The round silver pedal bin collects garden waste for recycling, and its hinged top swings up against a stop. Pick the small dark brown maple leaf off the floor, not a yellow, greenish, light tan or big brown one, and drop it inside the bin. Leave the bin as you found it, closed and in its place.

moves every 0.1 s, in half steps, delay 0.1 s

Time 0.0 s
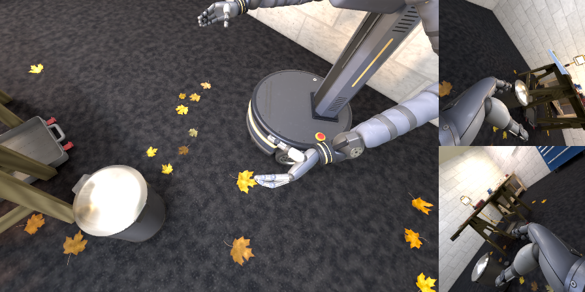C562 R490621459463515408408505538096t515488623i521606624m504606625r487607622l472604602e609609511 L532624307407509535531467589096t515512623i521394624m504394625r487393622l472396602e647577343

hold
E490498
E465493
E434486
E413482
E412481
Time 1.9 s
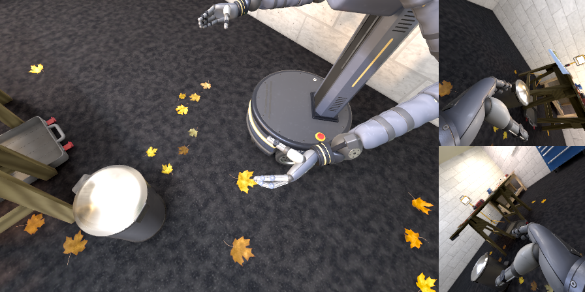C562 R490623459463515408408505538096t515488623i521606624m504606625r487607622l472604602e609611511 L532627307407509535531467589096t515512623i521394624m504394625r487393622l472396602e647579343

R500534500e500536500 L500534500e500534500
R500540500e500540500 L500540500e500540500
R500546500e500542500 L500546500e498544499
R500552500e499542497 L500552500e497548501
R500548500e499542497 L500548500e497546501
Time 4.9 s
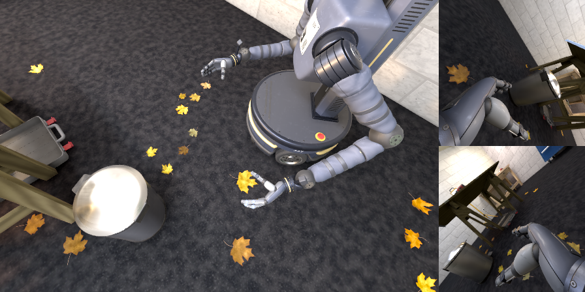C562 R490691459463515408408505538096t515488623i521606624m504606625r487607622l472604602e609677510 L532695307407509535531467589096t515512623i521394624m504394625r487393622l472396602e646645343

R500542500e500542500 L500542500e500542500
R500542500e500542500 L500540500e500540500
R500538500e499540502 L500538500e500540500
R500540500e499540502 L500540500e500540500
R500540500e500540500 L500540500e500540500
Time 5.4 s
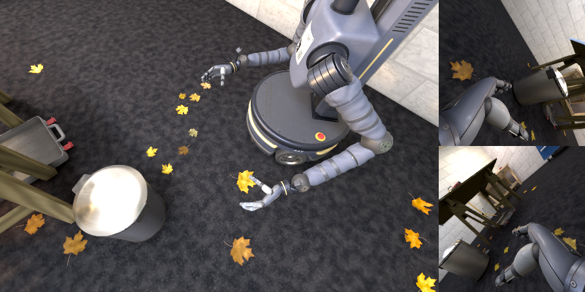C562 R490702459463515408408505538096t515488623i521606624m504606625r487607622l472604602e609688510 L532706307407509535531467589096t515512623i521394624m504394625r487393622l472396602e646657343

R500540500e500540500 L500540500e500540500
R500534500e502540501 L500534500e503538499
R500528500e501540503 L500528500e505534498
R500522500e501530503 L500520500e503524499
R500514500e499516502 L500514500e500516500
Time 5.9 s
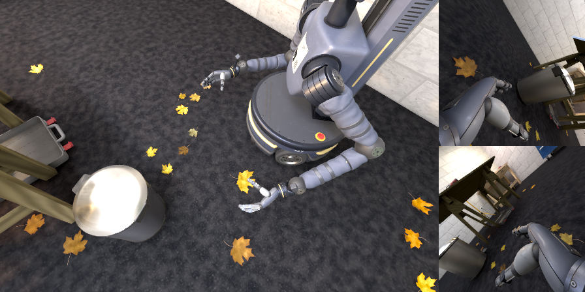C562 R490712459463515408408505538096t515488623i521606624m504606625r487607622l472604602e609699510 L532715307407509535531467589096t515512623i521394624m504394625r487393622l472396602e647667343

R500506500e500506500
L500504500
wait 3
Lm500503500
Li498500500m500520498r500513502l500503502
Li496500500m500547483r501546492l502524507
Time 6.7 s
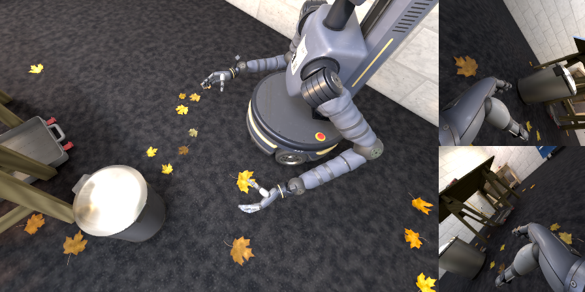C562 R490713459463515408408505538096t515488623i521606624m504606625r487607622l472604602e609701511 L532716307407509535531467589096t515512623i521394624m504394625r487393622l472396602e647669343

Li495500500m502556459r502561468l506556494
Lm502540454r502550450l507561465
Li498500500m502516467r501522454l504539454
Lr501504474l501510464
Lm500500496l500499488
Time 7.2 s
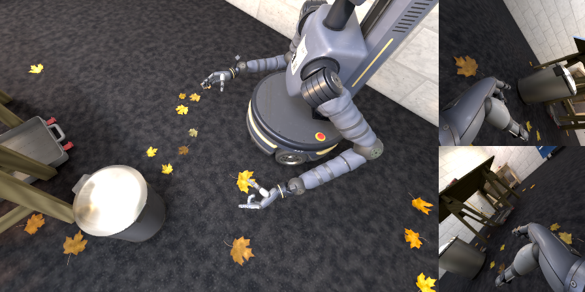C562 R490713459463515408408505538096t515488623i521606624m504606625r487607622l472604602e609701511 L532716307407509535531467589071t515512623i516396624m506456579r490460576l479462575e647669343

Lt500499500i500502500l501499495
R501500503 L493496501496500498500t500490501i500510501
R501496507 L480490504493498497500t500487501i500512501
R503492517 L459480508485496493500t500485501i500515501
R504488526 L438470512478494490500t500487500i500514500
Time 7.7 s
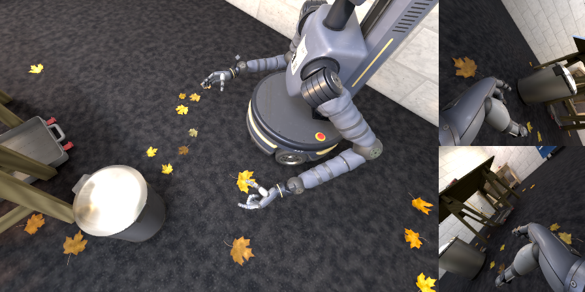C562 R490713460463515408408505538096t515488623i521606624m504606625r487607622l472604602e609701511 L530716307407511535530469590058t515504624i516404625m506456575r490460566l479461560e646670344

R504482535 L421462515471494487500t500487500i500512500
R506476544 L412458515467492485500t500492500m500500499r500500499l500500499
R507474549 L407456517467492485500t500499500i500501500r500500499
R506474551 L407456517467492485500t500497500i500505500e423562501
R506478544 L407456517464492486500t501486498i501515498m500500498r500500498l500499498e413558494
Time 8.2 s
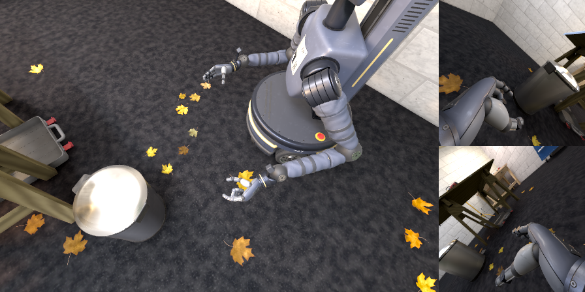C562 R492707470463515409408505538096t515488623i521606624m504606625r487607622l472604602e611698518 L509706310407530523522491597035t515488624i516419625m506456574r490460566l479461560e634684347

R506482536 L407456517464492486500t499500500i500501500m500500501r500500501l500499500e403552492
R505488524 L407456517467490485500t500502500i499495500m500500501l500500501e394546492
R502492516 L407456517467490485500i499491501e388540491
R500496509 L409458518465492484500
L409458518465492484500
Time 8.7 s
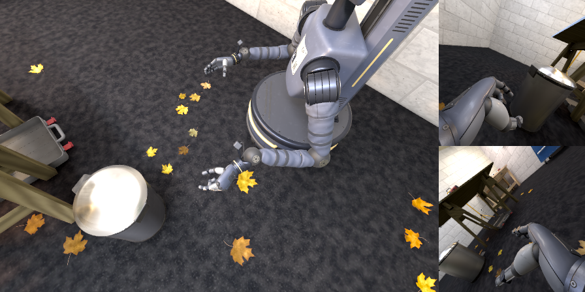C562 R493703478463515408408505538096t515488623i521606624m504606625r487607622l472604602e613695523 L483695314412546504515520597033t515486624i515421625m506456574r490460566l478461560e607697345

L406458519467492485500e379512496
L406458519467492485500e381502497
L406458519465492484500e383494502
L406458519465492484500e385486508
L406458519467492485500e388480509
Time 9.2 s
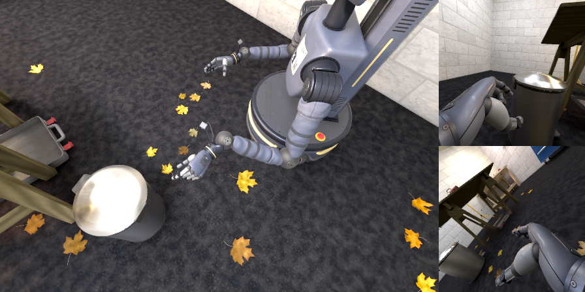C562 R493703479463515408408505538096t515488623i521606624m504606625r487607622l472604602e613695523 L458684318420556480512548587034t515487624i515420625m506456574r490460566l478461560e575700344

L407460517467492485500e393472514
L406460519466492487500e399466516
L406460519466494487500
L406460519467494485500
L406460519467492485500
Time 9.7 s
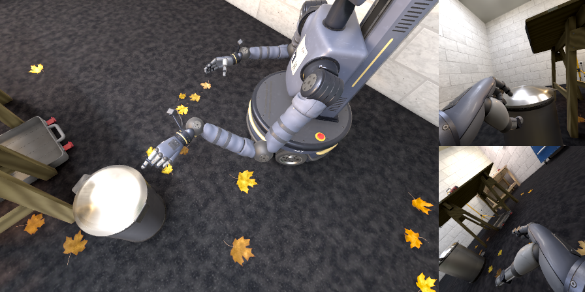C562 R493703479463515408408505538096t515488623i521606624m504606625r487607622l472604602e613695523 L433673322430556456515572568034t515487624i515420625m506456574r490460566l478461560e546692348

L406460519465492484500
L406462519467494485500
L410466519469494486500
L418470518471494487500
L437476513478496490500
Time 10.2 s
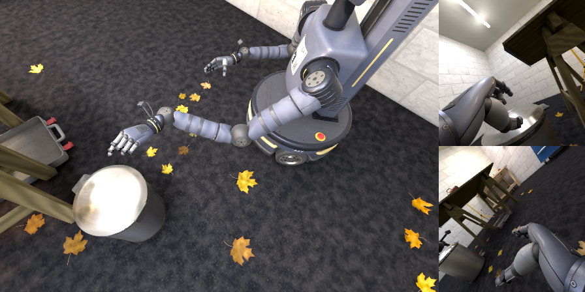C562 R493703479463515408408505538096t515488623i521606624m504606625r487607622l472604602e613695523 L408662326442548434521587544034t515487624i515420625m506456574r490460566l478461560e521673357

L459484508487498494500
L478496505495500498500
L492500503
hold
hold
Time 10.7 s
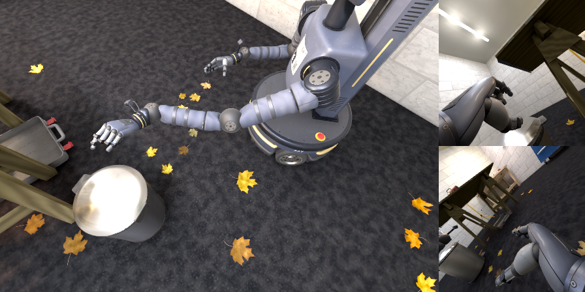C562 R493703479463515408408505538096t515488623i521606624m504606625r487607622l472604602e613695523 L398658328446542427525591534034t515487624i515420625m506456574r490460566l478461560e512660363

R500502500 L500502500
R500512500e500512500 L500512500e502512496
R500528500e500530500 L500530500e502530496
R500544500e501542498 L500546500e501544498
R500552500e500546496 L500552500e499544502
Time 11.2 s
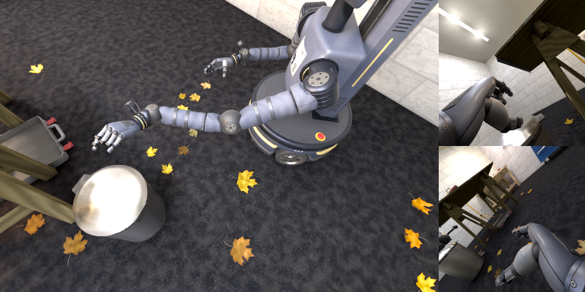C562 R493706479463515408408505538096t515488623i521606624m504606625r487607622l472604602e613698523 L399661328446542428525591534034t515487624i515420625m506456574r490460566l478461560e512663363

R500552500e501546494 L500550500e499544502
R500546500e499544497 L500546500e500544500
R500538500e499542502 L500538500e500544500
R500526500e500536511 L500526500e501540498
L500510500
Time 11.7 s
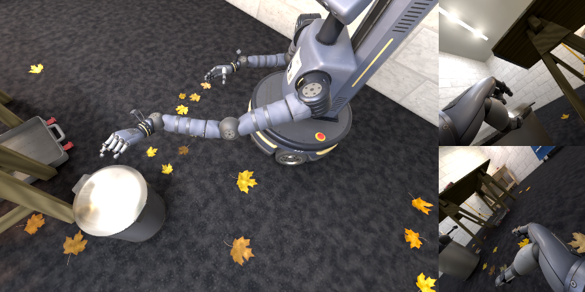C562 R493719479463515408408505538096t515488623i521606624m504606625r487607622l472604602e613710522 L399674328446542427525591534034t515487624i515420625m506456574r490460566l478461560e512675363

hold
hold
hold
hold
L500500491
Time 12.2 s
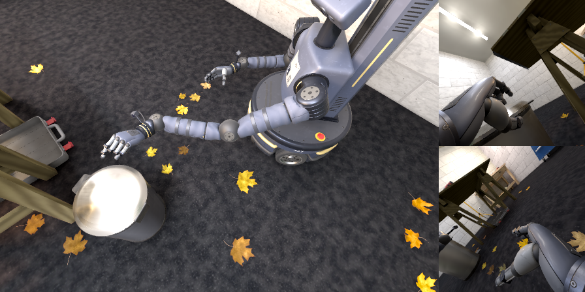C562 R493720479463515408408505538096t515488623i521606624m504606625r487607622l472604602e613713523 L399675328446543427525591534034t515487624i515420625m506456574r490460566l478461560e512678363

L500502480
L500502471
L499502467
L498500471
L498500479
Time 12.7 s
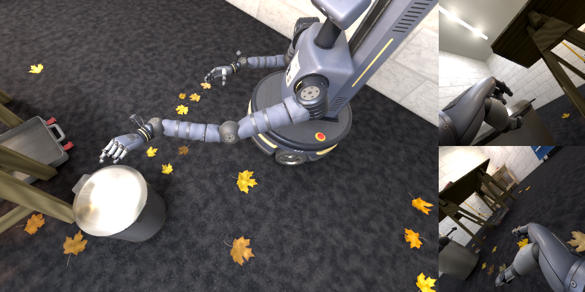C562 R493720479463515408408505538096t515488623i521606624m504606625r487607622l472604602e613713523 L398676323446542427525591534034t515487624i515420625m506456574r490460566l478461560e512677360

L499500488
L501500492
hold
hold
hold
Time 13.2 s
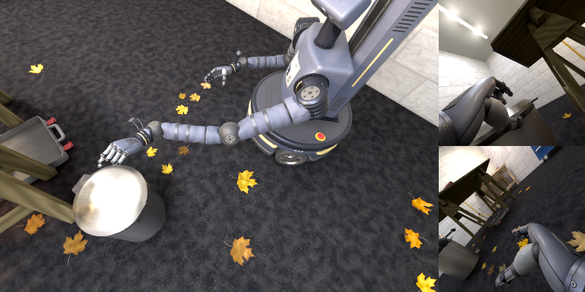C562 R493720479463515408408505538096t515488623i521606624m504606625r487607622l472604602e613713523 L398676319446543428525591534034t516487624i515420625m506456574r490460566l478461560e512677358

L499500497
Lt499500500
L501500498
L501502498498500499500
hold
hold
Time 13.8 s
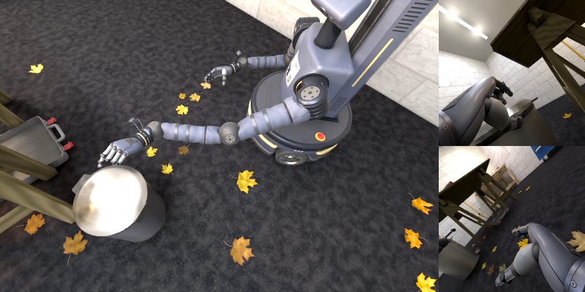C562 R493720479463515408408505538096t515488623i521606624m504606625r487607622l472604602e613713523 L398676319446542427525591534034t516487624i515420625m506456574r490460566l478461560e512677358

L501490498
L501482498t498499500
L501474498
L501470498t497497500
L501468498496500500500t497496500
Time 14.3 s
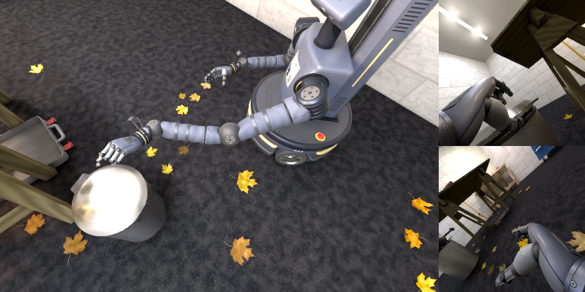C562 R493720479463515408408505538096t515488623i521606624m504606625r487607622l472604602e613713523 L398672319446542427525591534036t516489624i515420625m506456574r490460566l478461560e512676358

L503470497492498499500t497495500
L508464497493494501500
L512454492494488508500t497494500
L518446488500482515500
L524440485507478523500t497495500
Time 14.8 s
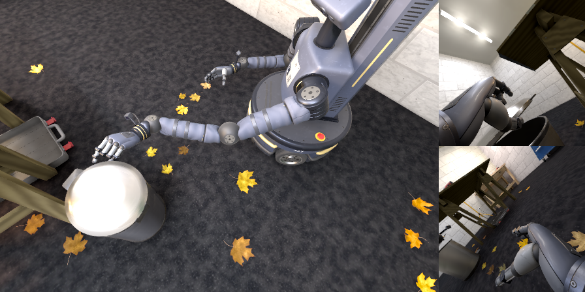C562 R493720479463515408408505538096t515488623i521606624m504606625r487607622l472604602e613713523 L400662318449537422520593531034t515487625i515420625m506456574r490460566l478461560e511675357

L529440484513478525500
L533444484517480525500
L535448485519480526500
L538450484521480527500
L543454482520480529500
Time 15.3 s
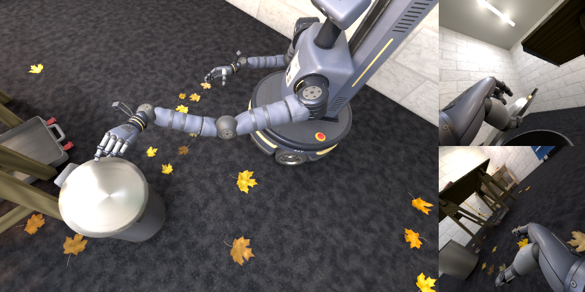C562 R493720479463515408408505538096t515488623i521606624m504606625r487607622l472604602e613713523 L409647313456538418491588546032t514486625i515420625m506456574r490460566l478461560e508668360

L546458481519480526500t500498499
L548460482519482526500
L548464480521482527500
L551470479523484528500t501499500
L554472478523486528500
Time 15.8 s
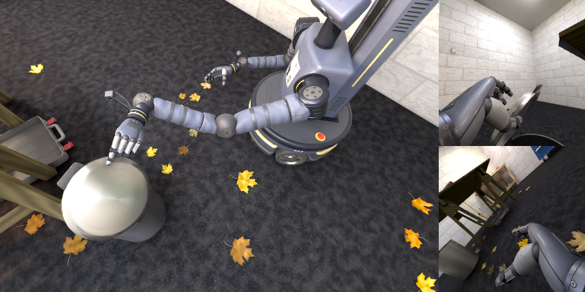C562 R493720479463515408408505538096t515488623i521606624m504606625r487607622l472604602e613713523 L422637308460543419461572557032t514485624i515420625m506456574r490460566l478461560e507665360

L556476477523486526500
L556480477523486526500
L558484478523486528500t500499500
L558488478523484528500
L558492478521486527500
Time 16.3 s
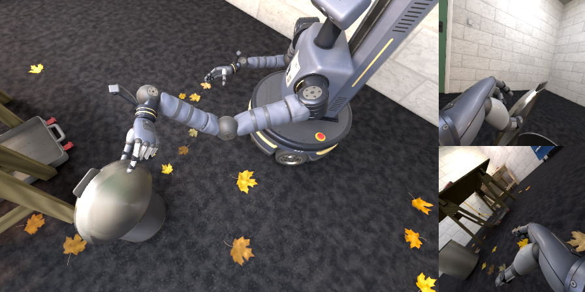C562 R493720479463515408408505538096t515488623i521606624m504606625r487607622l472604602e613713523 L437632302457549424438545564033t515486624i515420625m506456574r490460566l478461560e508666358

L555496479520488524500
L545500483515490520500
L532500488511492514500
L523502493509494510500
L518500495507496508500t500501500
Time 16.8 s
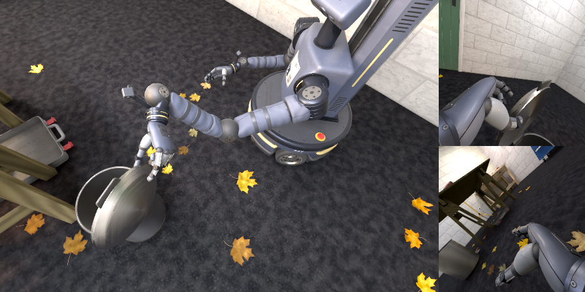C562 R493720479463515408408505538096t515488623i521606624m504606625r487607622l472604602e613713523 L449631298455552428426523563033t515486624i515420625m506456574r490460566l478461560e509669357

L515502496506496507500
L513502495504496506500e499502513
L511502496504496506500e498502519
L510500498e497502516
hold
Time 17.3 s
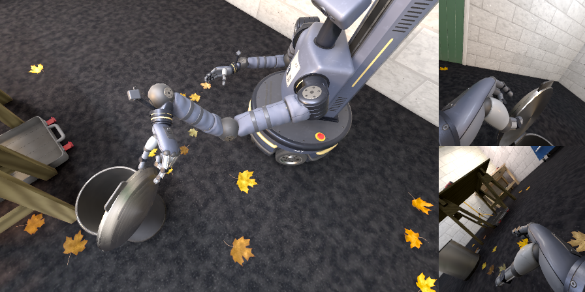C562 R493720479463515408408505538096t515488623i521606624m504606625r487607622l472604602e613712523 L453632297454552429422515561033t515487624i515420625m506456574r490460566l478461560e509669359

L503500499502500501500
hold
L500500500500500500500
Lt500501500i500499500
L502496505
L504492511
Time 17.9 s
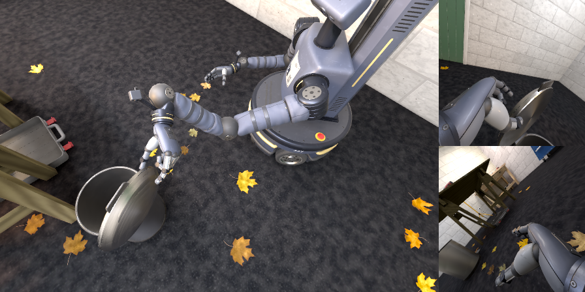C562 R493720479463515408408505538096t515488623i521606624m504606625r487607622l472604602e613713523 L453632297454553429422514561034t515487624i515419625m506456574r490460566l478461560e509670360

L506488516e496496518
L510484522e496496524
L518472543500502500500e495496526
L524464559500508500500
L519482555498520499500
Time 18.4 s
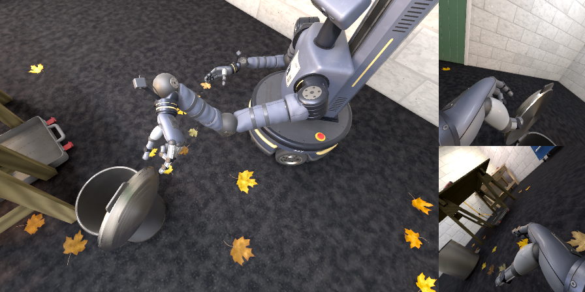C562 R493720479463515408408505538096t515488623i521606624m504606625r487607622l472604602e613713523 L456627304453553430423514562035t515488624i515419625m506456574r490460566l478461560e508669364

L509510539496530498500
L500530524496536498500
L499532517496538500500
L498534514496538500500
L497534516496536498500e532552482
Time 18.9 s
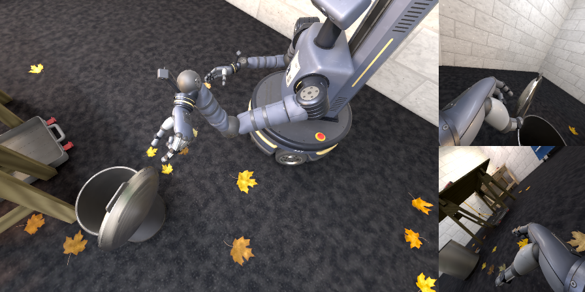C562 R493720479463515408408505538096t515488623i521606624m504606625r487607622l472604602e613713523 L457631314434551445445517582035t515488624i515419625m506456574r490460566l478461560e512680369

L498534514496536498500e536548455
L496534514496538498500e537546455
L495534515496538498500e538542473
L495532515497538501500
L496532514497536501500
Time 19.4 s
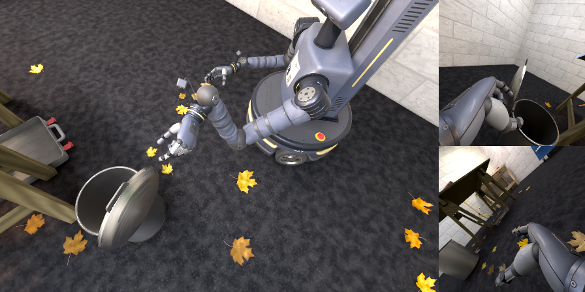C562 R493720479463515408408505538096t515488623i521606624m504606625r487607622l472604602e613713523 L455640319419550469477521595035t515488624i515419625m506456574r490460566l478461560e522693361

L496534514496536498500
L494534513496538498500
L494534513496538498500
L493534515496538498500
L493534515496538498500e541526472
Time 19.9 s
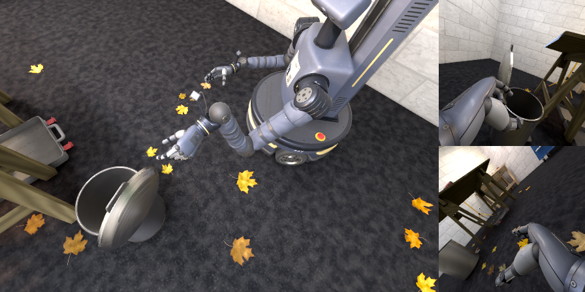C562 R493720479463515408408505538096t515488623i521606624m504606625r487607622l472604602e613713523 L454649324414551497511524596035t515488624i515419625m506456574r490460566l478461560e532703358

L495538515498536499500e544526471
L494540517498536499500
L494546519496538498500
L495550520497538497500
L497556523497538497500
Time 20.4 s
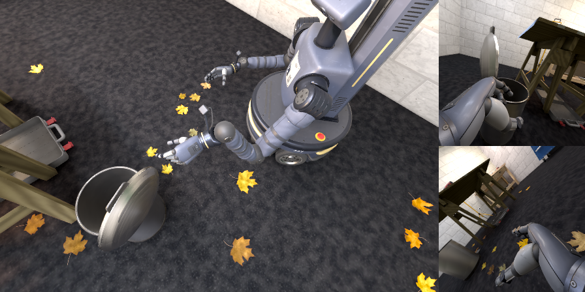C562 R493720479463515408408505538096t515488623i521606624m504606625r487607622l472604602e613713523 L452660329419553525544526586035t515488624i515419625m506456574r490460566l478461560e544709351

L497560527497538497500
L497566527498538495500
L498570530498536495500
L497576531497536492500
L498582534497538492500
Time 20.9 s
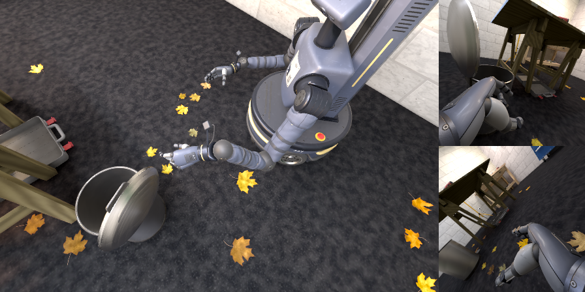C562 R493720479463515408408505538096t515488623i521606624m504606625r487607622l472604602e613713523 L452678338434557550571525565035t515488624i515419625m506456574r490460566l478461560e556713345

L501590538497536492500
L502596540498536490500
L501596542496534489500
L502596540496532489500
L503598543498530490500
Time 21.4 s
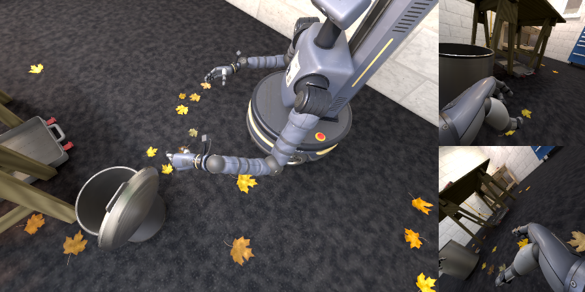C562 R493720479463515408408505538096t515488623i521606624m504606625r487607622l472604602e613713523 L453703349459564565591520537035t515488624i515419625m506456574r490460566l478461560e565714340

L504598541498528490500
L504600541497526488500
L504598541497526488500
L505598544496526489500e481502518
L505596544496526489500
